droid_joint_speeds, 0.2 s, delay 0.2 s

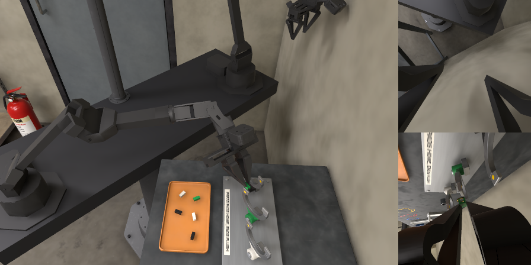R joints 56 48 38 -44 72 71, 527 -21 147, 74 -9 -66, 14 99 3, 8. L joints 1 -19 91 -2 109 3, 300 471 304, -1 3 -100, -4 100 3, 66. Camera 790 -395 757, -55 46 -70, 66 75 -1

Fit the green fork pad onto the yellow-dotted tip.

[0.00, 0.05, -0.02, 0.01, 0.01, -0.05, 1.00, 0.00, 0.00, 0.00, 0.00, 0.00, 0.00, 0.00]
